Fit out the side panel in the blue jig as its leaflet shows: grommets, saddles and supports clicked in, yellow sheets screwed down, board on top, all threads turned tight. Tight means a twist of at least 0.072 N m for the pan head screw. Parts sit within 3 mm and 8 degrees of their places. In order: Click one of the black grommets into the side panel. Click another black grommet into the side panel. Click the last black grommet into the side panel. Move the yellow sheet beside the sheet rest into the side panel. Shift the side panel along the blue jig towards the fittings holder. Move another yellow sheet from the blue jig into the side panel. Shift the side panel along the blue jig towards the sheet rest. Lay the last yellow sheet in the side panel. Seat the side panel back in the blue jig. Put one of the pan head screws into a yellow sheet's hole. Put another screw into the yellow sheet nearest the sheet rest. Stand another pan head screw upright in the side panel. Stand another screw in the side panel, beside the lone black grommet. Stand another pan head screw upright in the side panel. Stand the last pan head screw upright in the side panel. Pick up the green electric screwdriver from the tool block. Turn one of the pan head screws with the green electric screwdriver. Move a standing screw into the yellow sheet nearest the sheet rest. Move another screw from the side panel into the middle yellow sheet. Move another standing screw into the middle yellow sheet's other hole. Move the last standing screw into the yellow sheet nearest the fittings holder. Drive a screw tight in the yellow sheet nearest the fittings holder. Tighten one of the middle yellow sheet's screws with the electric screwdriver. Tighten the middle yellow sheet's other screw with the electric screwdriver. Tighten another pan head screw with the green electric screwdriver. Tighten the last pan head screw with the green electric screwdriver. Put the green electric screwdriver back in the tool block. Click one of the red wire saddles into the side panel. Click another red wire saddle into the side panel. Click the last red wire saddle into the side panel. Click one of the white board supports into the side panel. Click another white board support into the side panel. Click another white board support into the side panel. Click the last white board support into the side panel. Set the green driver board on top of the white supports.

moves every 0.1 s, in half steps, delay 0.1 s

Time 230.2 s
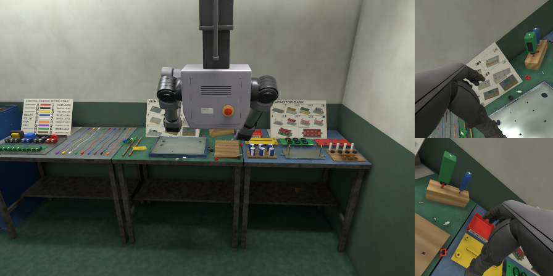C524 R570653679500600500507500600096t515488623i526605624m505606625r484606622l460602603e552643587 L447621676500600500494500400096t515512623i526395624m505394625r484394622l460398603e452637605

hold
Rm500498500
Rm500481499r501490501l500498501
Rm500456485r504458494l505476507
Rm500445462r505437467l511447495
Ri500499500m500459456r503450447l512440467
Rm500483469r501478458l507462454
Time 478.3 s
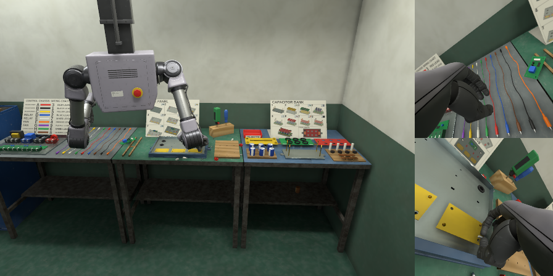C524 R489699643518598496532498595000t515536608i521554610m505544568r488541560l473539555e482633543 L307651657500600500519500402018t515470624i522437625m505436625r488437622l468435609e330643567

R448502517505504514500
R459502516506502510500
R473508509504502507500
R486514505
R498512501
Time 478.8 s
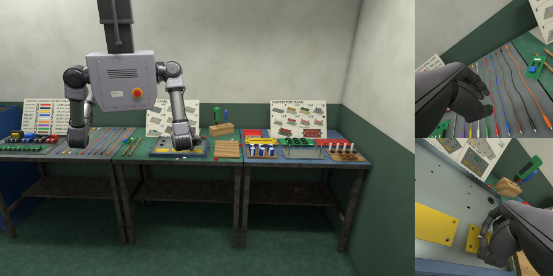C524 R477699647508600500535497594000t515536608i521554610m505544568r488541560l473539555e469637544 L307651658500600500519500402018t515470624i522437625m505436625r488437622l468435609e330643567

R501508498
hold
hold
R500500500
hold
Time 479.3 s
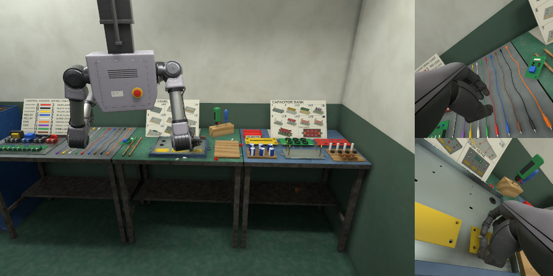C524 R476701648507600501536497593000t515536608i521554609m505544568r488541560l473539555e469637545 L307651658500600500519500402018t515470624i522437625m505436625r488437622l468435609e330643567

hold
hold
Rt501502499i500498499
Rt500501500i500499500
Rt500499500i500501500
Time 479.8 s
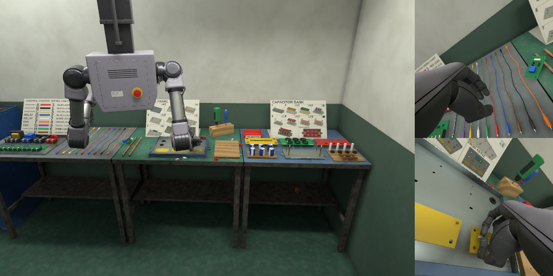C524 R476700648507600501536497593000t515536608i521554609m505544568r488541560l473539555e469637545 L307651658500600500519500402018t515470624i522437625m505436625r488437622l468435609e330643567

hold
Rt500498500i500502500
Rt500498500i500502500
Rt500495500i500505500
Rt500493501i501506500m500500503r500499502l500499502
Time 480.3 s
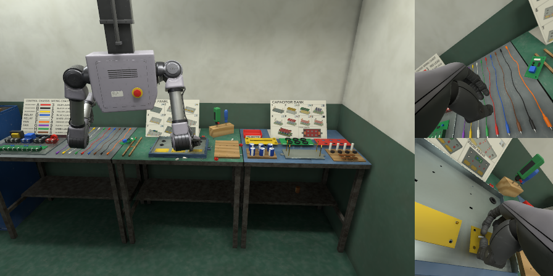C524 R476701648507600501536497593000t515535608i522555610m505544568r488541560l473539555e469637545 L307651658500600500519500402018t515470624i522437625m505436625r488437622l468435609e330643567

Rt500493501m500500504r500499504l500499503
Rt500494501m500500505r500499504l500499503
R501496498i500501500r500500503l500500502
R501484498t500497501m500500502r500500502l500500502
R501474498498500499500t500501500m500500501
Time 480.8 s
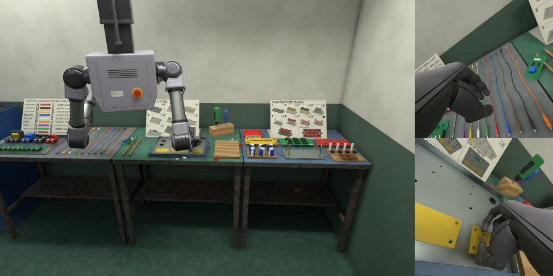C524 R476700648507600501536497593010t515528608i522562610m505544572r489540564l473538558e469637545 L307651658500600500519500402018t515470624i522437625m505436625r488437622l468435609e330643567

R500470500t500504500m500500501
R502474499500500508500
R505482495502502523500t500503500
R510490494502502533500
R512498493503502536500
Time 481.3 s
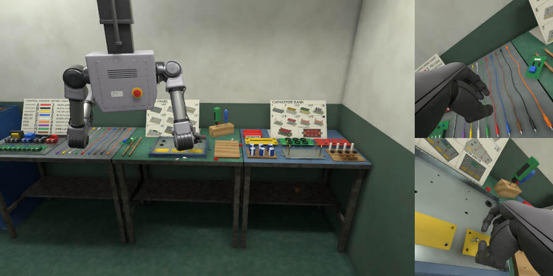C524 R476694647502600500536499593008t515530609i522562610m505544574r489540566l473538560e475635543 L307651658500600500519500402018t515470624i522437625m505436625r488437622l468435609e330643567

R513502491502502538500
R511504490502502538500
R510502492502502532500
R505502495502502517500
hold
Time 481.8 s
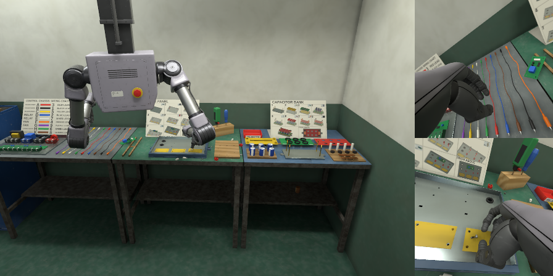C524 R478694645466594503536510593007t515530609i522562610m505544574r489540566l473538560e499625543 L307651657500600500519500402018t515470624i522437625m505436625r488437622l468435609e330643567

hold
hold
R501494504500486500500
R500490508500472500500
R504486509500468500500
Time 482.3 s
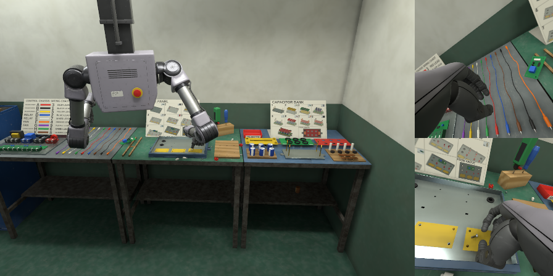C524 R478693645464593502532510594007t515530609i522562610m505544574r489540566l473538560e502623543 L307651657500600500519500402018t515470624i522437625m505436625r488437622l468435609e330643567

R502486509499468502500
R500488508499468502500
R500490508500470500500
R500506506500478500500
R501520504500486500500
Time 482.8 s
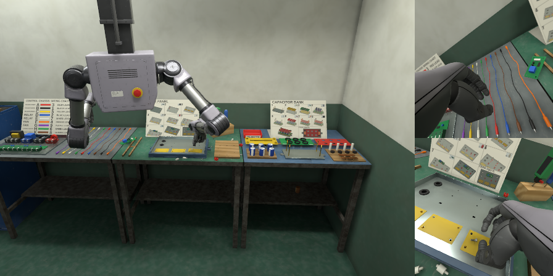C524 R478690647465593492506511599007t515530609i522562610m505544574r489540566l473538560e516617552 L307651658500600500519500402018t515470624i522437625m505436625r488437622l468435609e330643567

R499516502
hold
hold
hold
R491516502
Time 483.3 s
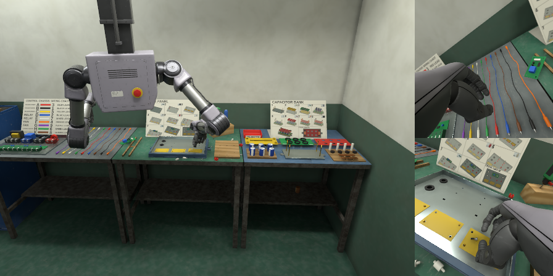C524 R478693647466593489497510599007t515530609i522562610m505544574r489540566l473538560e515618554 L307651658500600500519500402018t515470624i522437625m505436625r488437622l468435609e330643567

R482530506
R482534504
R493532502
R500526500
R500518500502500501500
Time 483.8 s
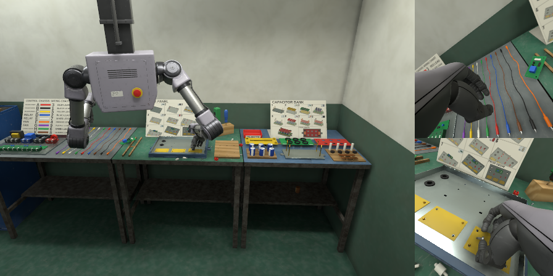C524 R475699648466593489497511599007t515530609i522562610m505544574r489540566l473538560e507625553 L307651658500600500519500402018t515470624i522437625m505436625r488437622l468435609e330643567

R498510499
hold
Ri500499501
Rt500504500i500496501
hold
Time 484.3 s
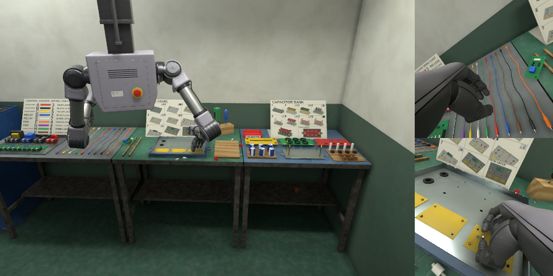C524 R475702648465593490497509600007t516531608i522561609m505544574r489540566l473538560e505626553 L307651658500600500519500402018t515470624i522437625m505436625r488437622l468435609e330643567

Rt500504500i500495500
Rt500503500i500495500
R501504496t500503500i500495500
Rt500498500i500501500
Rt500500499i500499499m500500499r500500499l500500499
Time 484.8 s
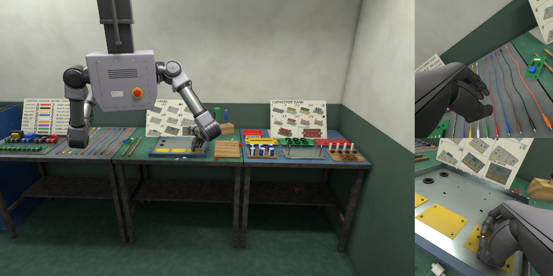C524 R475702648465593490497509600000t516535608i521554609m505544574r489540566l473538560e505626553 L307651658500600500519500402018t515470624i522437625m505436625r488437622l468435609e330643567

Rt500501499m500500497r500500497l500500497
Rt500502500i500498500
Rm500500497r500500497l500500497
Rt500502500i500498500m500500497r500501497
Rm500500497l500501498
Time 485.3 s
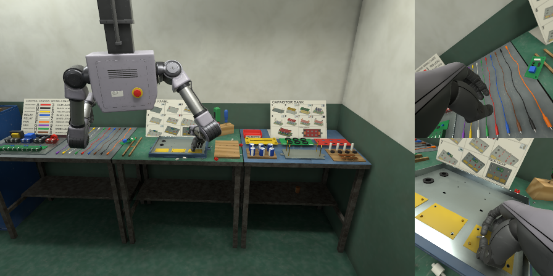C524 R475702648465593490497509600000t516535608i522554609m505544571r489540563l473538556e505626553 L307651658500600500519500402018t515470624i522437625m505436625r488437622l468435609e330643567

R501502498m500500497
R501494498
R500484500
R500468500t500502499i500498499
R500458500m500500501
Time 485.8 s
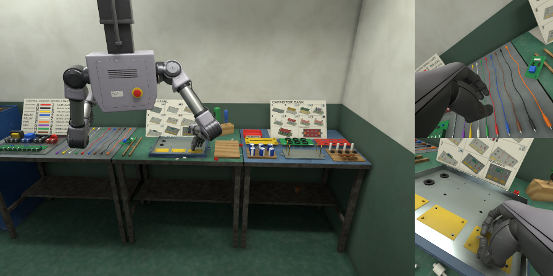C524 R475700648466593490497510599000t516535608i521554609m505544567r488541560l473539555e506626553 L307651657500600500519500402018t515470624i522437625m505436625r488437622l468435609e330643567

R500470500
Rt500502500
hold
hold
R509500498501506488500
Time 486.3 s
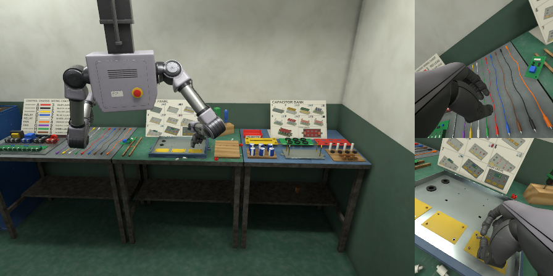C524 R475695648466593490497510599000t515536608i521554609m505544568r488541560l473539555e510622553 L307651657500600500519500402018t515470624i522437625m505436625r488437622l468435609e330643567

R516500494502514476500
R515502489502518469500
R515502491502518469500
R516502494504516470500
R517502492504516470500
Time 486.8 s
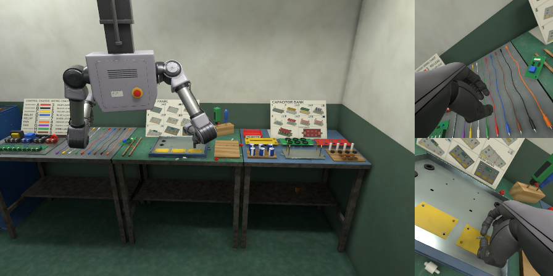C524 R480695647487599495512507599000t515536608i521554609m505544568r488541560l473539555e500627547 L307651657500600500519500402018t515470624i522437625m505436625r488437622l468435609e330643567

R517502492504518470500
R517502492502518469500t501503499i500497499
R517504492502518469500
R516504494504516470500m500500499
R512512495502512476500
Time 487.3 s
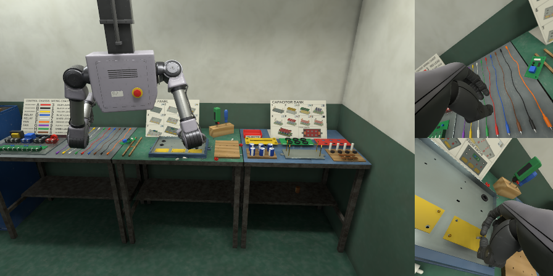C524 R485695645511599497528500596000t515536608i521554610m505544568r488541560l473539555e483633543 L307651658500600500519500402018t515470624i522437625m505436625r488437622l468435609e330643567

R507520496502508484500
R504520499
R502514501501502498500
R500506500
hold
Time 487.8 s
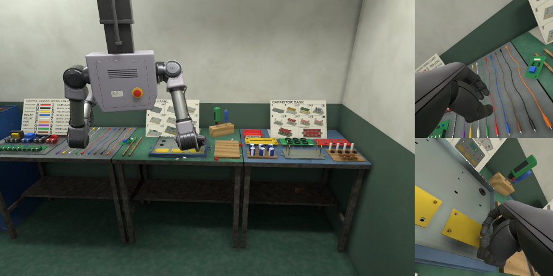C524 R488699644524597498534494594000t515536608i521554610m505544567r488541560l473539555e476635543 L307651657500600500519500402018t515470624i522437625m505436625r488437622l468435609e330643567

hold
hold
R504494499499500498500
R507490498495500495500
R512492495492498490500
R514496493491498487500
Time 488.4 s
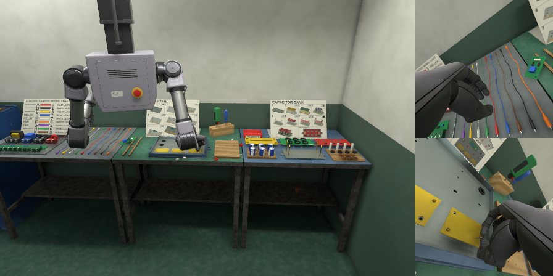C524 R488698644526597496534495594000t515536608i521554610m505544567r488541560l473539555e476635543 L307651657500600500519500402018t515470624i522437625m505436625r488437622l468435609e330643567

R514500495493500488500
R509504496494500490500
R507506498
R507506498
R506506500
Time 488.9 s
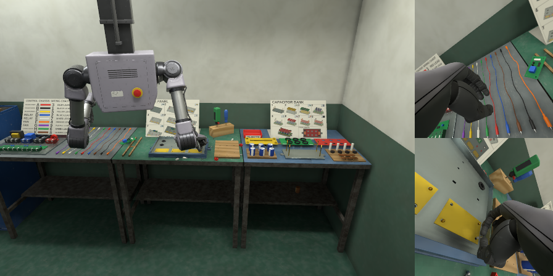C524 R492699642534594491533498594000t515536608i521554610m505544567r488541560l473539555e475636545 L307651658500600500519500402018t515470624i522437625m505436625r488437622l468435609e330643567

R504504501
R502502501
R500502500499500498500
R498502499499498487500
R496502501498496475500
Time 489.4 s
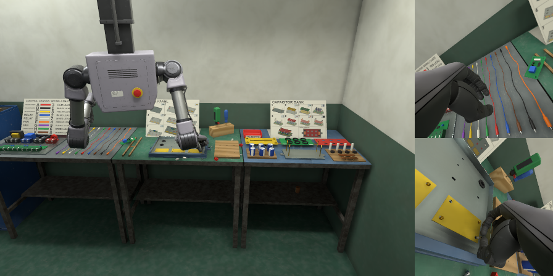C524 R493700642535593490533498595000t515536608i521554610m505544567r488541560l473539555e476636545 L307651657500600500519500402018t515470624i522437625m505436625r488437622l468435609e330643567

R494500500498496467500
R494500500498496467500
R496500499499498479500
R500500500
hold
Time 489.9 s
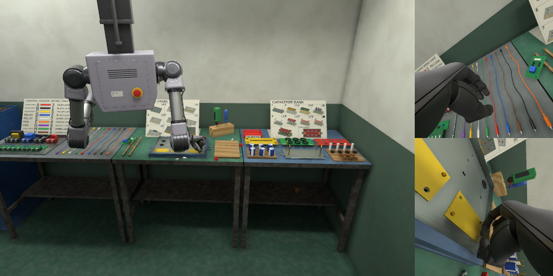C524 R492699642557581490528491596000t515536608i521554610m505544567r488541560l473539555e467638546 L307651657500600500519500402018t515470624i522437625m505436625r488437622l468435609e330643567

hold
R498502499499498487500
R496502501496496474500
R492502500497496470500
R492502500497496470500
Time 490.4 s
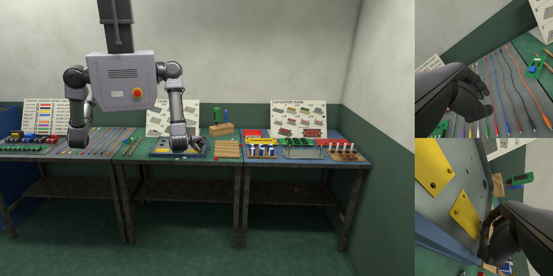C524 R492699642565575490526490596000t515536608i521553610m505544567r488541560l473539555e465639547 L307651657500600500519500402018t515470624i522437625m505436625r488437622l468435609e330643567

R494502498498496475500
R496502499499498481500
R496502499
R496502499
R496502499
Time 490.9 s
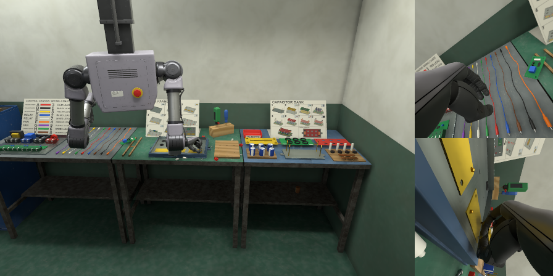C524 R492699642579560491521486597000t515536608i521554610m505544567r488541560l473539555e461640550 L307651658500600500519500402018t515470624i522437625m505436625r488437622l468435609e330643567

hold
hold
hold
R498502499
Rt501502499m500500501
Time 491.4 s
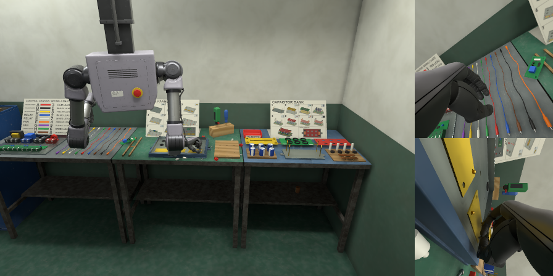C524 R491699642579561491521486597000t516536608i521554610m505544567r488541560l473539555e460640550 L307651658500600500519500402018t515470624i522437625m505436625r488437622l468435609e330643567

Rt500501500i500499500m500500501
Rt500499500i500501500m500500499
Rm500500499
Rt500499500i500502500
Rt500499500i500502500
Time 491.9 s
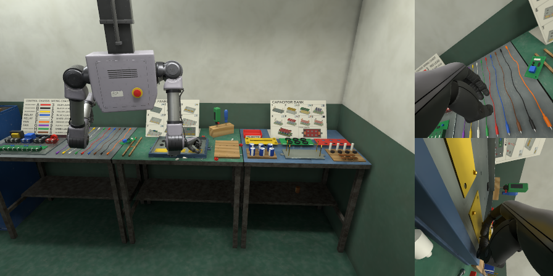C524 R491699642579561491521486597000t516535609i521554610m505544567r488541560l473539555e460640550 L307651657500600500519500402018t515470624i522437625m505436625r488437622l468435609e330643567

Rt500497500i500503500
Rt500495500i501506500m500500502r500500502l500500501
Rt500497500m500500505r500499504l500499503
Rt500499500m500500506r500499504l500499504
Rt500501500r500499503
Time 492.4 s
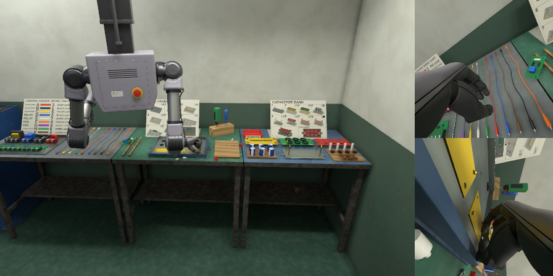C524 R491699642579561491521486597005t516531608i522559610m505544568r489541561l473539555e460640550 L307651658500600500519500402018t515470624i522437625m505436625r488437622l468435609e330643567

Rm500500503r500500502l500500502
R501498498
R501492498
R501486498
R502484499503500511500
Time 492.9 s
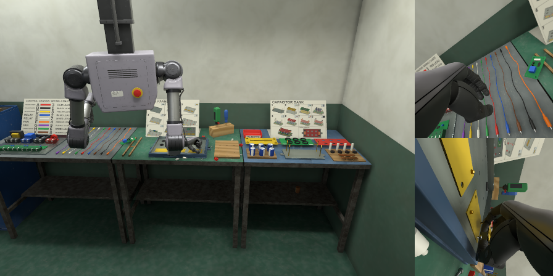C524 R491698642579561491521486597006t516532609i522561610m505543574r489540566l473538559e460640549 L307651657500600500519500402018t515470624i522437625m505436625r488437622l468435609e330643567

R505486497506502524500
R509488496506502531500
R509488498510502534500
R509490496509502536500
R511492497507502535500
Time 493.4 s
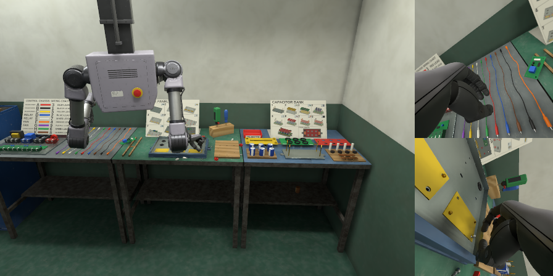C524 R492695641561579495526486595006t516532609i522561610m505543574r489540566l473538559e465637544 L307651658500600500519500402018t515470624i522437625m505436625r488437622l468435609e330643567

R513492497510502534500
R511492497510502534500
R510494494507502535500
R509494496508502533500i500500499
R507496498505502520500
